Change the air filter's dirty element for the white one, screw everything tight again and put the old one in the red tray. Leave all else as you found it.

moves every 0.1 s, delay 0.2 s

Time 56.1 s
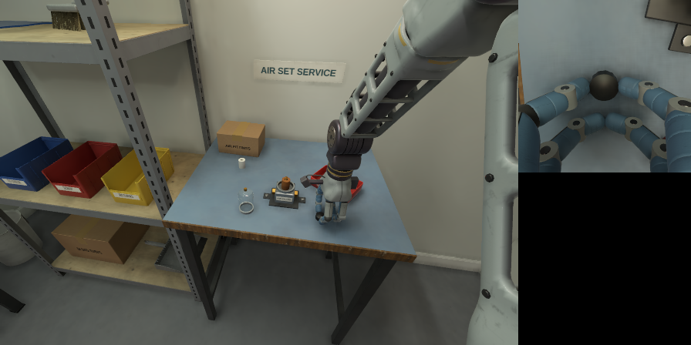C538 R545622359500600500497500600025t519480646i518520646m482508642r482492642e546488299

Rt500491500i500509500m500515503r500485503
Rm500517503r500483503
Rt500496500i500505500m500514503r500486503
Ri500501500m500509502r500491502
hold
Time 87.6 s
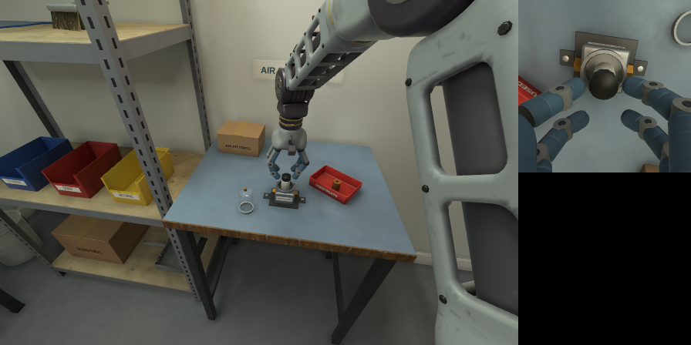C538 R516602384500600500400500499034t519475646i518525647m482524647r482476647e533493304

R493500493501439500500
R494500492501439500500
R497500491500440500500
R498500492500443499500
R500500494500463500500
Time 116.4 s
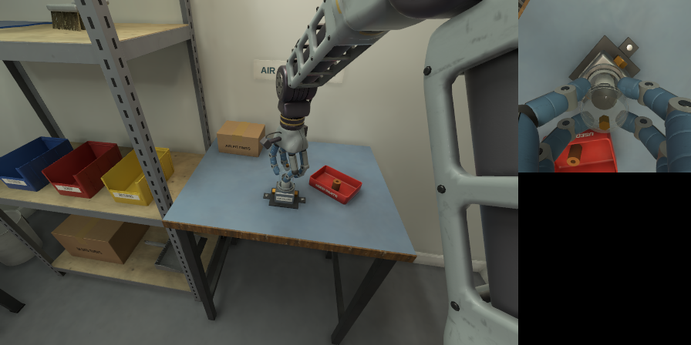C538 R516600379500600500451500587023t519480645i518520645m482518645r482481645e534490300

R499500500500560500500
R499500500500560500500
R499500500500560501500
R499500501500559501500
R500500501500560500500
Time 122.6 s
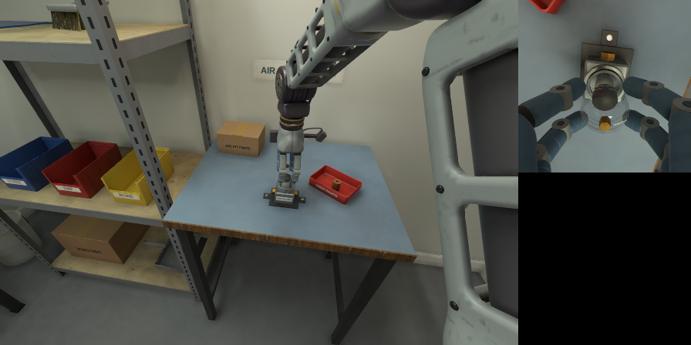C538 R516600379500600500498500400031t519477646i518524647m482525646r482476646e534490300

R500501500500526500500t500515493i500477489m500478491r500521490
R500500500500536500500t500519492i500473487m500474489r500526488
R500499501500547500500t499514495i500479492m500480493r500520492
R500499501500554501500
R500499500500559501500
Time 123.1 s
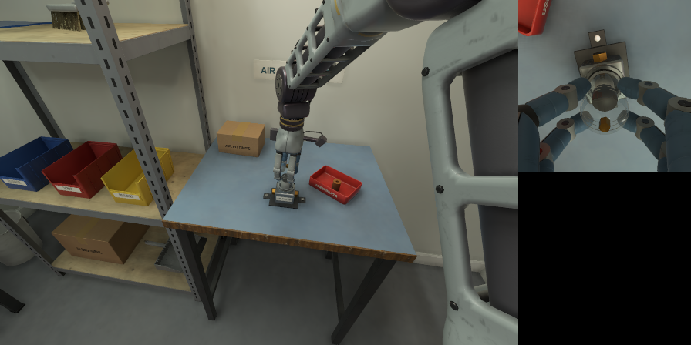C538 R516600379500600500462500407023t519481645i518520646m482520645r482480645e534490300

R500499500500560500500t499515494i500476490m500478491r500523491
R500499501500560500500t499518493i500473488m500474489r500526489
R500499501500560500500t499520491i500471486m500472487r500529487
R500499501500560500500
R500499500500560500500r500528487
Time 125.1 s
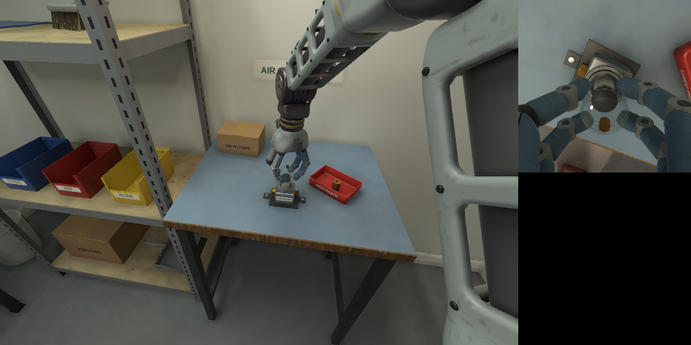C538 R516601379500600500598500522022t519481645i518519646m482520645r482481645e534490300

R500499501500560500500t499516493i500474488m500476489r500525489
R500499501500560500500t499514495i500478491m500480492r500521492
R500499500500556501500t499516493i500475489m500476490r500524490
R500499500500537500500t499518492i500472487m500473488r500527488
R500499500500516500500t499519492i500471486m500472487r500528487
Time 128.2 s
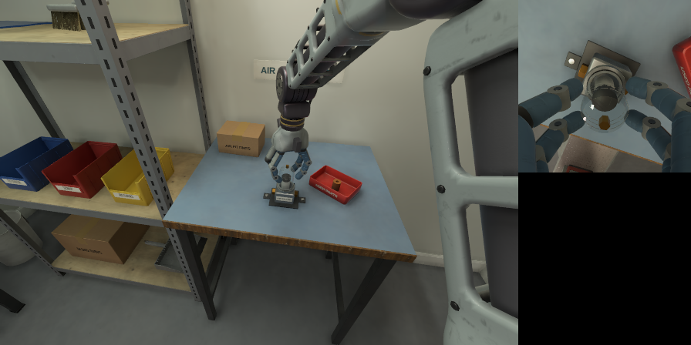C538 R516600379500600500593500537040t518472647i518528646m482528646r482472646e534490300

R500500500501486500500
hold
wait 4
R500501500
hold
hold
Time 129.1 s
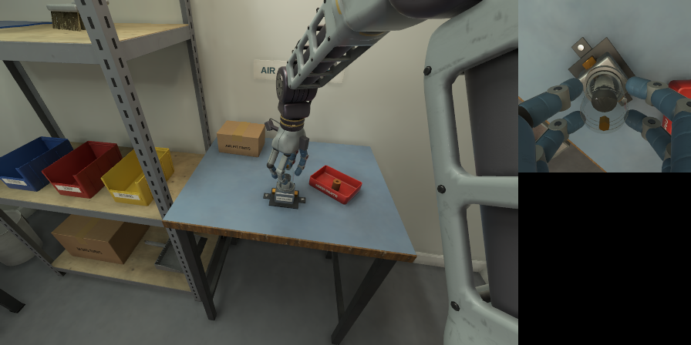C538 R516600379500600501571500570040t518472647i518528646m482528646r482472646e534490300

hold
Rt500502500i500499500m500499500r500501500
R500500500500502500500t500506500i500495500m500495500r500504500
R500500500500505500500t500509500i500492500m500492500r500508500
R500500500500507500500t500510500i500489500m500489500r500510500
R500500500500511500500t500502500i500491500m500495500r500510500
R500500500499516500500t500502499i500500501m500499499r500501500
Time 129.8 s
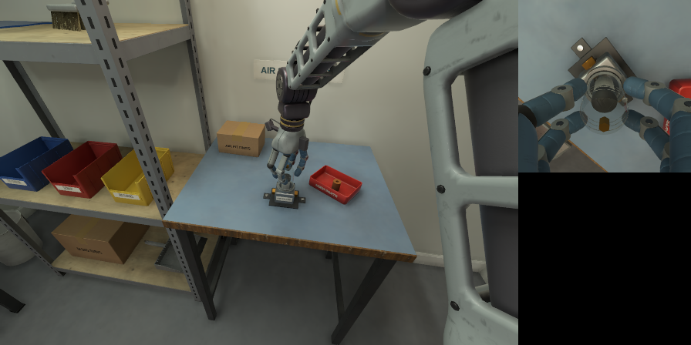C538 R516601379500600501573500568031t518478647i518524646m482524646r482475646e534490300

R500500500499526500500t500510496i500489496m500486495r500512496
R500501500500534500500t500520492i500477490m500474489r500523490
R500500500500537500500t500525489i500468484m500466484r500532484
R500500500500535500500r500531485
R500500500500534500500t499522490i500470485
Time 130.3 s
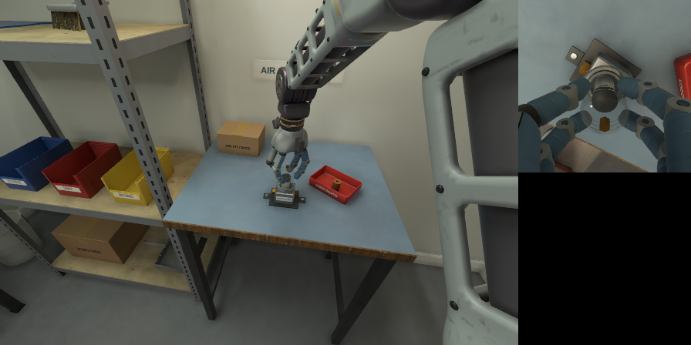C538 R516601379500600500590500544023t518480647i518520647m482522646r482479647e534490300

R500499500500532500500m500469485
R500499500500527500500
R500499500500520500500
R500499500500516500500
R500499500500515500500
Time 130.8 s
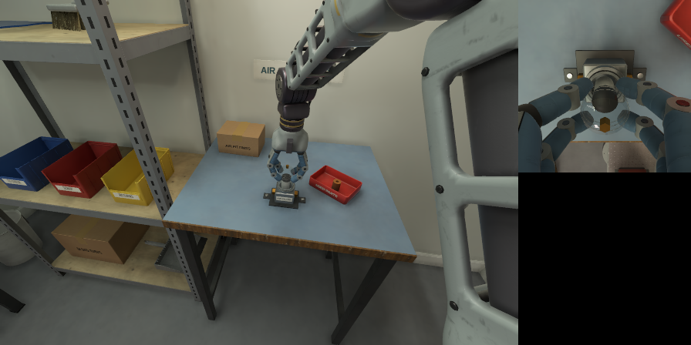C538 R516601379500600500598500483020t519482646i518519646m482520646r482480646e534490300

R500499500500512500500
R500499500500508500500
R500499500500506501500
R500500500500500500500
hold
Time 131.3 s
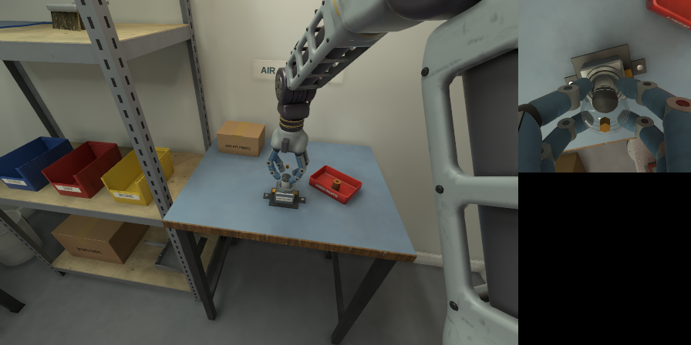C538 R516601379501600500593500463020t519482646i518519646m482520646r482481646e534490300

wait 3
R500500500500501500500t500518493i500476489m500474489r500524490
Rt500507498i500490497m500490497r500510497
Rt500499500i500500501m500500501r500500501
Ri500501500m500501500r500499500
hold
Rt500500499i500500499m500500499r500500499
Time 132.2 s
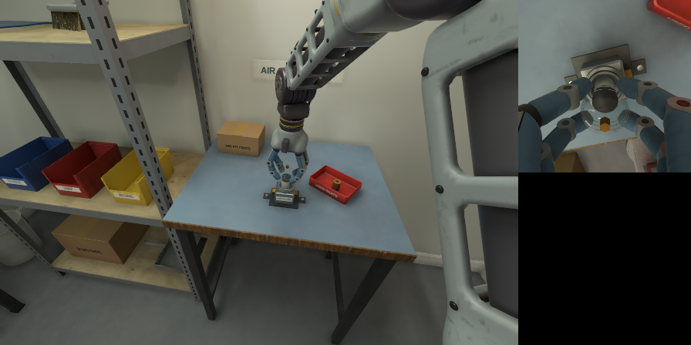C538 R516601379501600500593500464024t519480647i518520647m482522647r482479647e534490300

Rt500498499i500502499m500501499r500498499
Rt500493500i500507500m500506500r500493500
Rt499488500i500512500m500511500r500488500
Rt499487500i500516500m500513500r500484500
Rt500488500i500513500m500512500r500487500
Rt500490500i500511500m500511500r500489500
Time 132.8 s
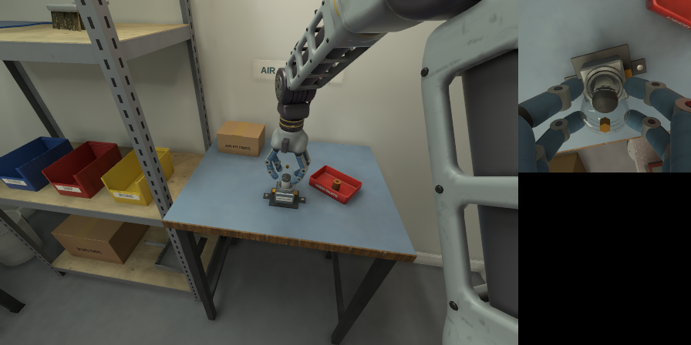C538 R516601379501600500593500463042t519471646i518529646m482530646r482471646e534490300

Rt500492500i500507500m500508500r500493500
hold
Rm500502500
hold
R500498500
R500489500
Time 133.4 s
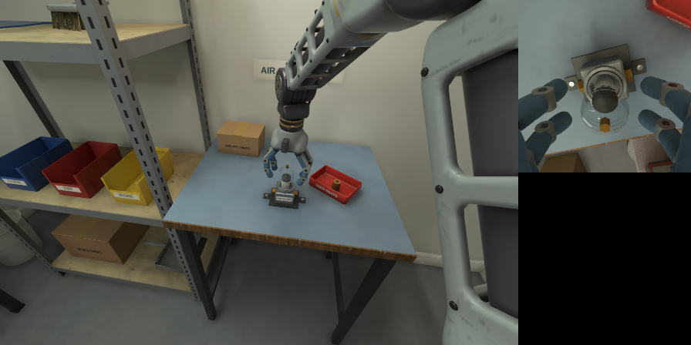C538 R516601379501600500593500463068t518458646i518542646m482543646r482457646e534490300

R500477500
R500465499502500501500
R501458497505499502500
R502457491512498503500
R504462484517497503500
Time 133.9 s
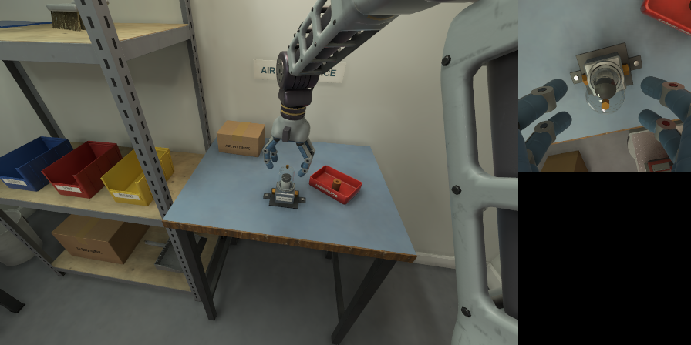C538 R516593379500600501593500463069t518457646i518542646m482543646r482457646e535487297

R505468474520497503500
R506475468520497503500
R506481468518497503500
R506487474514498503500
R504493485508499501500
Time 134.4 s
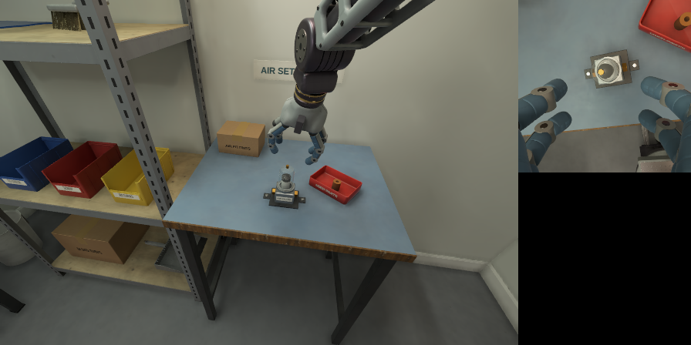C538 R518575371494596529594515470069t518457646i518542646m482543646r482457646e541475270

hold
R500501500500500500500
hold
hold
hold
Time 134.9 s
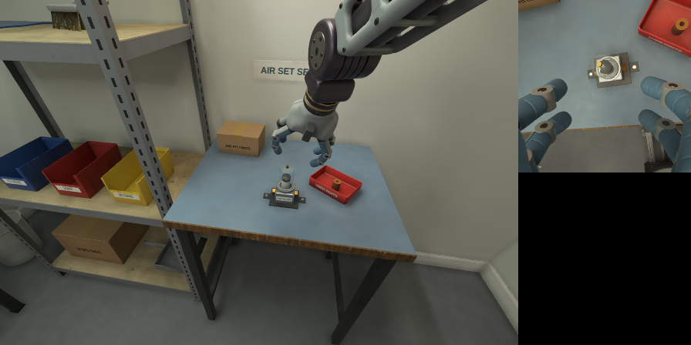C538 R519571364491591541594521474069t518457646i518542646m482543646r482457646e544471256

hold
hold
hold
hold
hold
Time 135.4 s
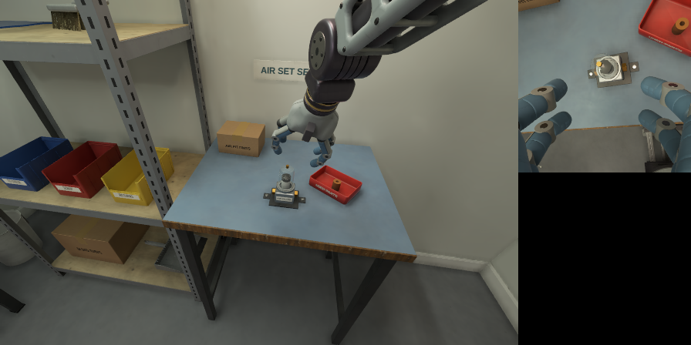C538 R519571364491591541594522474069t518457646i518542646m482543646r482457646e544471257

hold
hold
hold
hold
hold
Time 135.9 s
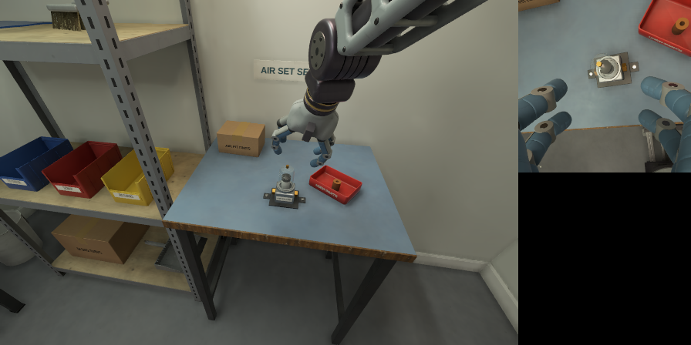C538 R519571364491591541594522474069t518457646i518542646m482543646r482457646e544471257

done
